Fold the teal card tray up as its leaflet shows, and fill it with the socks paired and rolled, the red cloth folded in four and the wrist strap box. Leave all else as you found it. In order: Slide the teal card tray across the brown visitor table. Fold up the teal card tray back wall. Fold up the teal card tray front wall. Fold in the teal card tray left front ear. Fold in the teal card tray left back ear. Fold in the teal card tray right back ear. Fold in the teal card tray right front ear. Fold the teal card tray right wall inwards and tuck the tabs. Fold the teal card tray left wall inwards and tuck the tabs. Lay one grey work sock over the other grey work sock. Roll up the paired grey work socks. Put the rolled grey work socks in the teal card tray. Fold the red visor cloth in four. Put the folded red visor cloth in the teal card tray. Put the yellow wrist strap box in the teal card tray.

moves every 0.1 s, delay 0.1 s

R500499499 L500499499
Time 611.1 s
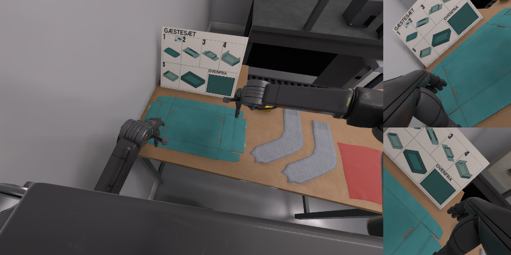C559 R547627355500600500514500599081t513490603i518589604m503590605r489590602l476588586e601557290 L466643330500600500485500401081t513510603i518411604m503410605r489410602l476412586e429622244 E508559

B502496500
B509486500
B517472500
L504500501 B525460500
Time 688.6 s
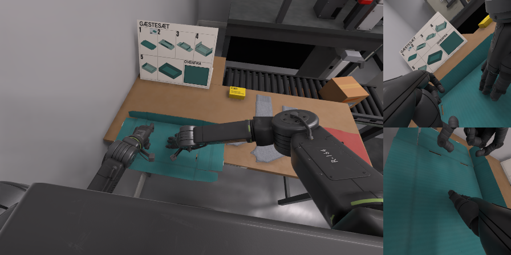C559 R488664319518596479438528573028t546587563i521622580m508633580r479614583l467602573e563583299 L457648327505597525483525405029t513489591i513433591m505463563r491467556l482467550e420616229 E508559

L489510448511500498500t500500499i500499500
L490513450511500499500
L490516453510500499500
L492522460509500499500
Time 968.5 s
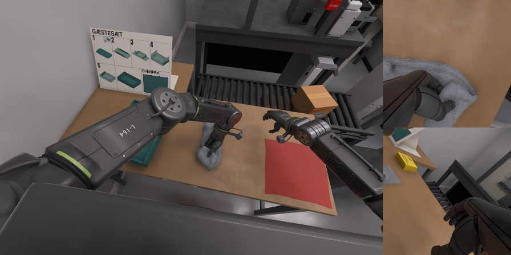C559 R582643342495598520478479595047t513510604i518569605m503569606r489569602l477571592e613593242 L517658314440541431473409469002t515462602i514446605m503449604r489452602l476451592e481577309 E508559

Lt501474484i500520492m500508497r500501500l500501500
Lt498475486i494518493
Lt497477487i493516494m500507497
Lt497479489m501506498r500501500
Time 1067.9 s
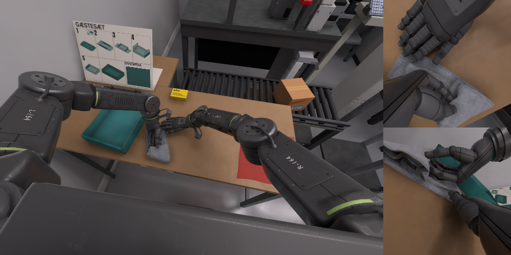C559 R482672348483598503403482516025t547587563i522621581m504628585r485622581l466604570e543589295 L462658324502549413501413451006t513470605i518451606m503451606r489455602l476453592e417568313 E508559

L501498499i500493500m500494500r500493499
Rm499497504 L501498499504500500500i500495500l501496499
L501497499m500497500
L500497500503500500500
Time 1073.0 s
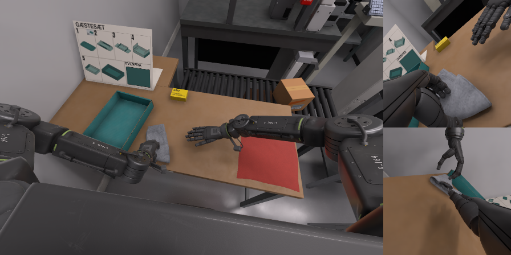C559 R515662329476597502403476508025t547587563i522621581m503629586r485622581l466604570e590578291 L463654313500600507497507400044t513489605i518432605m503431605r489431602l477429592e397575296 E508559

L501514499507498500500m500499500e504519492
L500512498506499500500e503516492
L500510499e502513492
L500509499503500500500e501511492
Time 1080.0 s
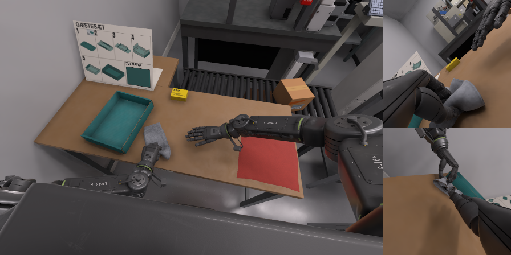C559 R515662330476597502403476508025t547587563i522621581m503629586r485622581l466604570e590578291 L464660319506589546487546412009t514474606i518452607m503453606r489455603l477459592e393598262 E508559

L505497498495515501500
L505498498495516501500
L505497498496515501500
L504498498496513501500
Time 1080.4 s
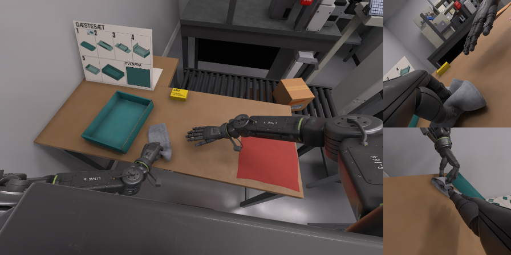C559 R515662330476597502403476508025t547587563i522621581m503629586r485622581l466604570e590578291 L466660318511591540475542413008t514474606i518452607m503453606r489455602l477460592e390593264 E508559

L503498498497510501500
hold
hold
hold
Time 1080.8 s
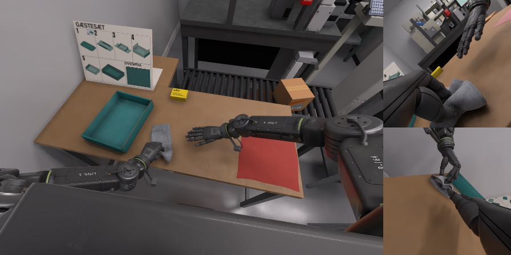C559 R515662329476597502403476508025t547587563i522621581m503629586r485622581l466604570e590578291 L467659317515593534462538415008t514474606i518453607m503453606r489455602l477459592e388590266 E508559

hold
L501500499
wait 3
L501498500497499501500
L501496501494498502500
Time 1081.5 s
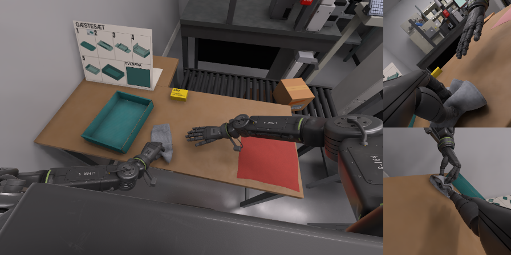C559 R515662329476597502403476508025t547587563i522621581m503629586r485622581l466604570e590578291 L467659317515593534461537416008t514474606i518453607m503453606r489455602l477459592e388590266 E508559

L501494502489496504500
L501492503485495505500
L501491504482494507500
L501491504480494507500
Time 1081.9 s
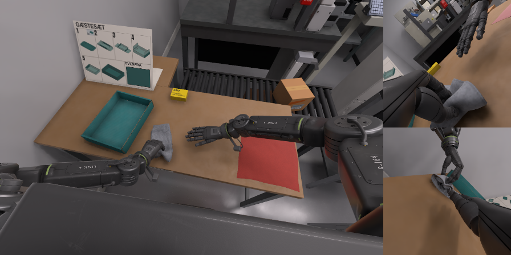C559 R515663329476597502403476508025t547587563i522621581m503629586r485622581l466604570e590578291 L467658318511596524464526411008t514474606i518453606m503453606r489455602l477460592e388589268 E508559

L502490504479494507500
L501491504479494507500
L501490504479494507500
L501491505479493507500
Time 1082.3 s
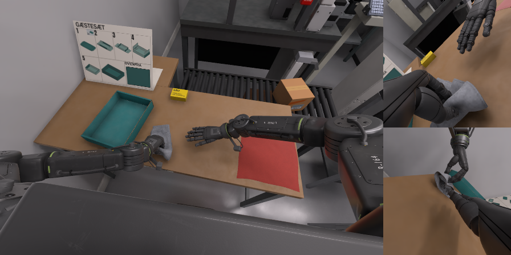C559 R515663329476597502403476508025t547587563i522621581m503629586r485622581l466604570e590578291 L467655319503600504469504405008t513474606i518453606m503453606r489455602l477460592e389587274 E508559

L501491506479493506500
L501492507479493506500
L501492508479492505500
L501493509479492504500
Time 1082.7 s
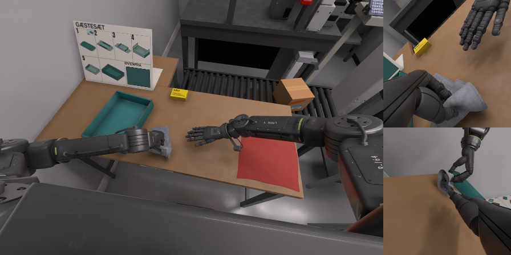C559 R515663329476597502403476508025t547587563i522621581m503629586r485622581l466604570e590578291 L467653320497598482477482404007t513473606i518454606m503453606r489455602l477460592e392586281 E508559

L500494510479491504500e515497524
L500495511479491503500e516493526
L500495512479491503500e516490528
L500496513479491503500e517488528
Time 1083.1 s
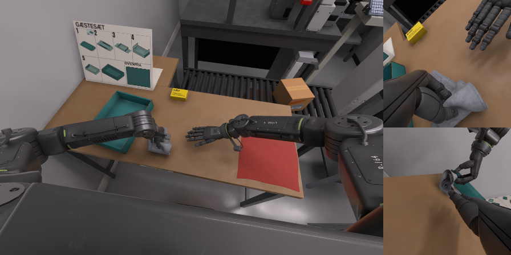C559 R515662329476597502403476508025t547587563i522621581m503629586r485622581l466604570e590578291 L466652323496592460487460409006t513473605i518454606m503453606r489455602l477460592e396586288 E508559

L500497513479491503500e518488528
L500498514480491502500e519488527
L499499515480491501500e519488526
L499500516480491501500e521489525
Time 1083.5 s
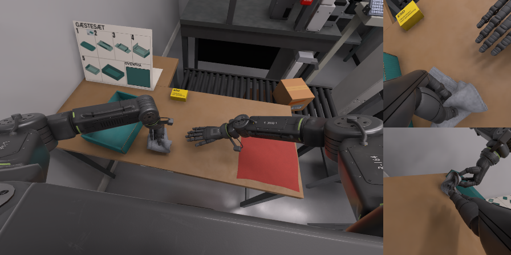C559 R515663329476597502403476508025t547587563i522621581m503629586r485622581l466604570e590578291 L466651326498581441496441419006t513473605i518455606m503453606r489455602l477460592e401582296 E508559

L498502517480491500500e523491524
L498503518480491500500e525492523
L499503516483492500500e523494519
L499502512487494500500e520496516
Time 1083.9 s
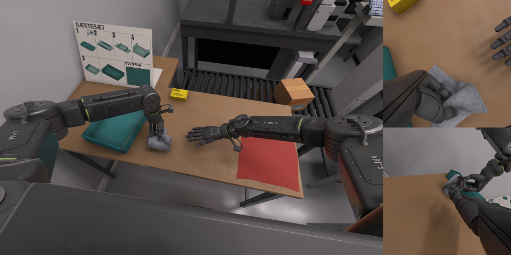C559 R515663329476597502403476508025t547587563i522621581m503629586r485622581l466604570e590578291 L466651331504566425503425434006t513473605i518455606m503454606r489455602l477460592e407579303 E508559

L500500507492496500500
hold
hold
L500500499500500500500
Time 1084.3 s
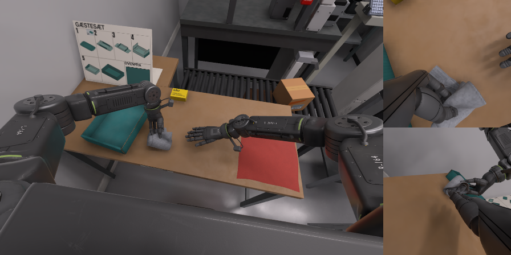C559 R515662329476597502403476508025t547587563i522621581m503629586r485622581l466604570e590578291 L466651333508559420506419441006t513472605i518455606m503454606r489455602l477460592e412578306 E508559

L500500499
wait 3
L500500501498499500500
L499502503496498499500e509499506
L499505507493497499500
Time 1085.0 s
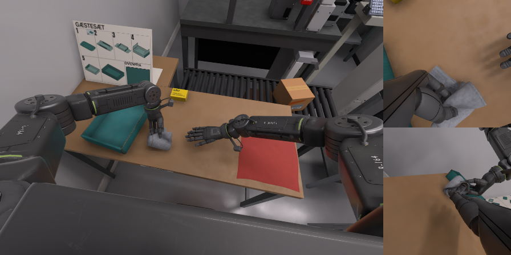C559 R515662329476597502403476508025t547587563i522621581m503629586r485622581l466604570e590578291 L466652334508558419506419442006t513472605i518455606m503454606r489455602l477460592e412578306 E508559

L498507510492496499500e519500510
L498508511491496499500e524501512
L497508512491496499500e526501512
L498508510491496499500e527501512
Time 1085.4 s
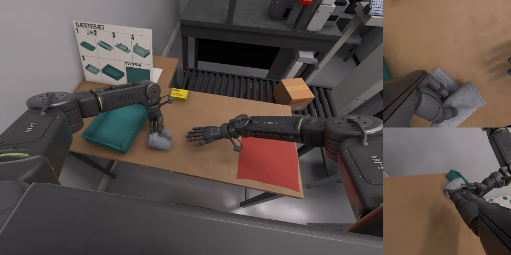C559 R515663329476597502403476508025t547587563i522621581m503629586r485622581l466604570e590578291 L465654336511552415507415448006t513472605i518455606m503454606r489455602l477460592e417578309 E508559

L498508510493496499500e526501511
L498508508494496499500e524501509
L498508507496497499500e522503507
L498506506497497499500e520502506
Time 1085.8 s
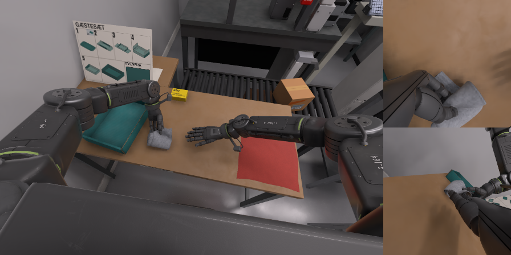C559 R515663329476597502403476508025t547587563i522621581m503629586r485622581l466604570e590578291 L465656340516543411508410457006t513472605i518455606m503454606r489455602l477460592e424578312 E508559

L499504504498498500500e516502504
L499502503e512501503
hold
hold
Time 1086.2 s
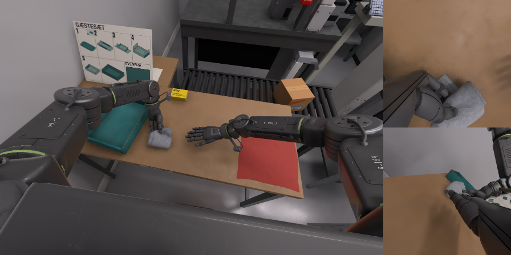C559 R515663329476597502403476508025t547587563i522621581m503629586r485622581l466604570e590578291 L464658341518541411508409460006t513472605i518455606m503454606r489455602l477460592e428579313 E508559

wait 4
Rt503499500i500498502
Rt516484509i499492509m500494505r500498502
Rt518460525i497484515m500484513r501490509l502497503
Rt500436537i496477518m500469517r503482515l504495506
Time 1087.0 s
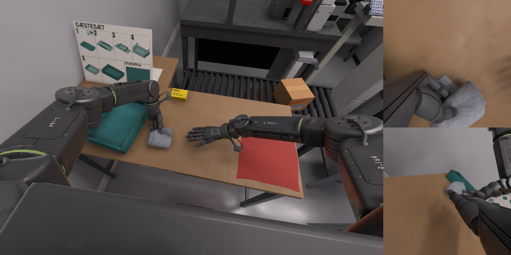C559 R515663329476597502403476508026t551584564i522619584m503628587r485622582l466604570e590578291 L464658342518541411508409460006t513472605i518455606m503454606r489455602l477460592e429579313 E508559

Rt464423534i497477514m500469513r503477516l507490511
Rt451437519i498483509m500479507l508489511
Rt464463505m500489502r502485507
R502502499501500500500t475474497r501491503
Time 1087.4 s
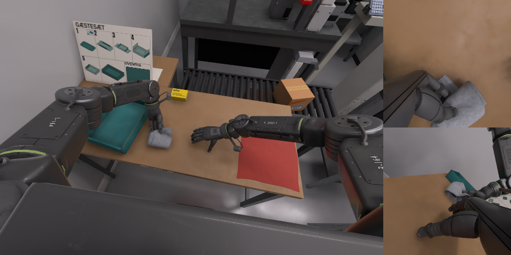C559 R515662329476597501403476508069t539512605i518593603m504594604r488599599l473595580e590578291 L464658342518541411508409460006t513472605i518455606m503454606r489455602l477460592e429579313 E508559

Rt482479494l501496503
Rt486481493l501499501
Rt485487494
Rt487493495
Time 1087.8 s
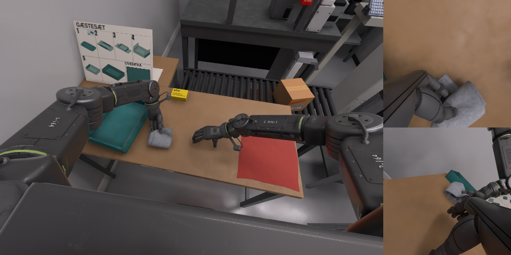C559 R515662329477597501403477508081t516487602i518589604m504590605r489590602l476587586e590577292 L464658342518541411508409460006t513472605i518455606m503454606r489455602l477460592e430579314 E508559

Rt488496497
Rt495504501i500498501m500497500r500497500l500498501
R501495500t503514504i500492501m500491500r500491500l500494503 L501499499501501500500t500498499i500499499m500499499r500498500l499496501
R501489500501500502500t505519505i500488501m500487500r500487500l500492504 L501498499503501500500t500502500i500493500m500493500r500492500l499488501
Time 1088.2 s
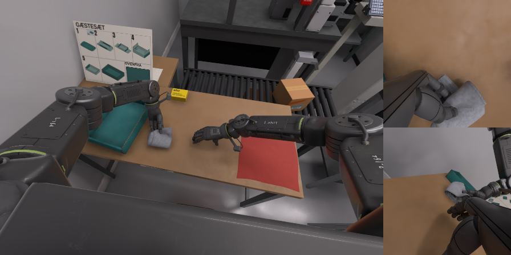C559 R515662329477597502403477508081t507481599i518589604m504589605r489590602l477588586e590577291 L464658342518541411508409460006t513472605i518455606m503454606r489455602l477460592e429579314 E508559

R501485501501500504500t504518504i500488500m500487500r500487500 L501498499504501500500t500506500i500488500m500489500r501491500l499482501e494491502
R502484501501501506500t503516502i500489500m500488501r500487500l500495503 L500497498505501501500t500507500i500489500m500490500r501492500l500487500e493489503
R503487502501502507500t501514501i500488500m500488501r500487500l500491502 L500497498506501501500t500505499r500493500
R504490502501502508500t501512500i500488500m500488500r500488500l501489502 L500497498506502501500i500498499l501496499
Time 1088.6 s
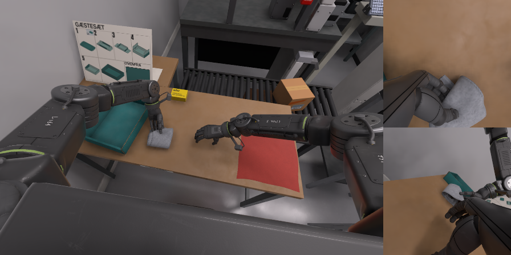C559 R515659329474597503404474508061t512501604i518574605m504574605r490574602l476580590e592576290 L464658341517544412508410457019t512477605i518445606m503445605r490447602l476444593e427577313 E508559

R504492502501502508500t500509500i500490500m500493500r500495500l500488501 L500497498506502501500m500497500e495489503
R504493503501502508500t500509500i500495500m500494500r500495500l500492499 L500497500506502501500
R503494503501503508500t500502500m500498500 L500498502506503501500r500499500
R504494503501503508500t501515497i500491498m500493498l500498499 L500498505506504501500m501500500
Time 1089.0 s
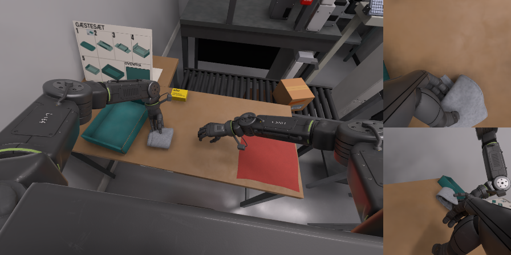C559 R516656330467594504406467510036t512514605i517562605m504563606r490564602l477565593e595578287 L464657342515550414508413451024t513479604i518443605m503442605r489442602l477440592e424573314 E508559

R504494503501503508500t500502500i500499500m500499500l500501500 L499498507506505501500m500501500
R504494503501503507500t501509498i500495499m500497499l500499500 L499498508505506501500
Rt500496501i500504501m500502501 L500498509505507501500t500497500r500504500l500504500
R502497501500501503500l500499500 L500498510506507501500t501492499i499503500m500501500r500505500l500505500
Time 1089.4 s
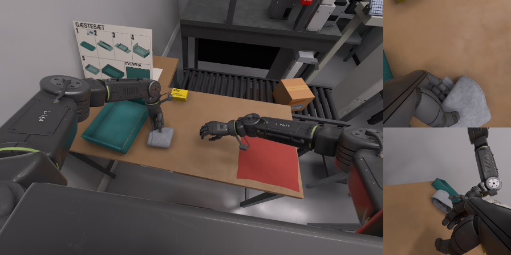C559 R517654332459591506410459513025t513521604i517558605m504559605r490561602l477563592e597582284 L464657344510555417507416446024t513479604i518443605m503442605r489442602l477440592e424572315 E508559

L500495509507507500500t501488497i499505499m500503499
R500499499500500501500 L499492508509507500500t501491498r500503500l500503500
L499490506511507500500t500497500i500502500r500502500l500503500
L499489505512506500500t499502501i500499500r500502500
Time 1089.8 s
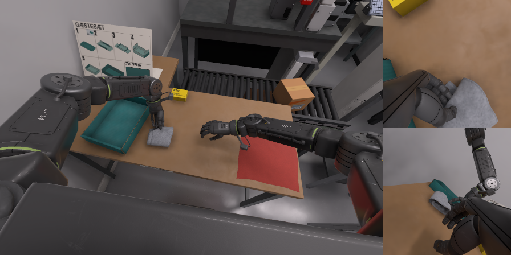C559 R517653332457590506411457513029t513519604i517560605m504560606r490561602l477563592e597582283 L464657347505559420504419441013t513471603i517446604m503444605r489446602l477445592e425570315 E508559

L500486504514505500500t499510502i501495501m500498501r500495500l500494500
L500483501515504500500r500494500
L500480499517504500500
L500480497517504500500m500499500
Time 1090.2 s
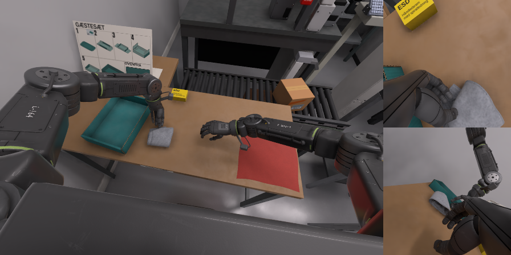C559 R517653332457590506411456513029t513519604i517561605m504561606r490561602l477563592e597583283 L463653349499571429499429429019t513476604i518443605m503444605r489444602l477442592e420566315 E508559

L501483497513503499500
Lt500501500
hold
hold
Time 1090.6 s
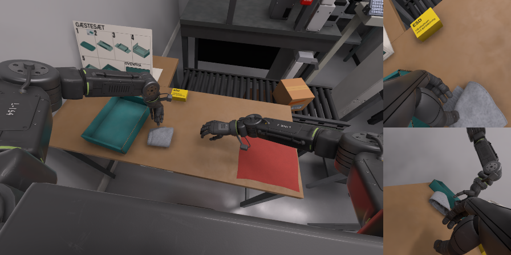C559 R517653332457590506411456513029t513519604i517561605m504561606r490561602l477563592e597583283 L463648349497580441497441420023t513478604i518442605m503443605r489442602l477440592e414560313 E508559

hold
hold
hold
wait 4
L499499495504500500500t500506500i500495500m500494500r500494500l500495500
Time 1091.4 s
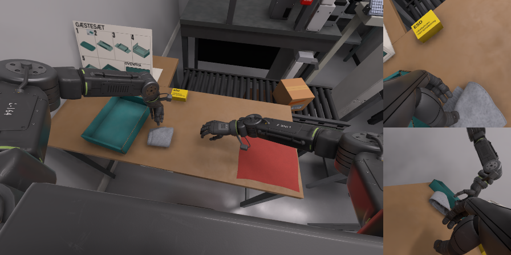C559 R517653332457590506411456513029t513519604i517561605m504561606r490561602l477563592e597583283 L463648349497581441496441419024t512479604i518442605m503443605r489442602l477440592e413560313 E508559

L499498490508500500500t500511500i500489500m500489500r500489500l501491500
L498497483513501500500t500511500i500489500m500489500r500489500l500489500
R499499499 L498496478517501499500e479491489
L498496474520502499500
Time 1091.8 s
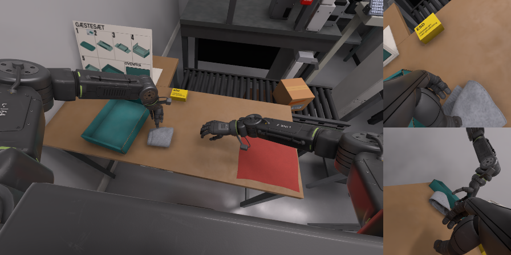C559 R517653332457590506411456513029t513519604i517561605m504561606r490561602l477563592e597583283 L463648347497585448496448415044t512489604i518432605m503432605r489432602l477430592e410559312 E508559

L499496472522502498500
L499498472523502498500
L499500472523502497500
L499503475523502497500
